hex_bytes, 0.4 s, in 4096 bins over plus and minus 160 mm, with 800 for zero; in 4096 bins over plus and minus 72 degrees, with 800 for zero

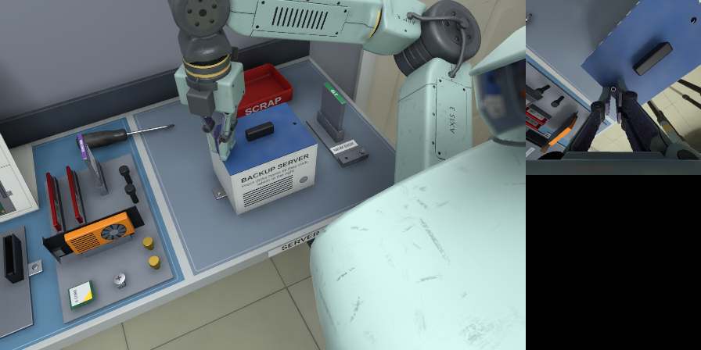R -89 477 471, 0 100 0, 95 0 -31, 8. Camera 611, -3 77 64, 100 4 0

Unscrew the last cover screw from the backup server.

81A83E7F17FD7FB252FFD
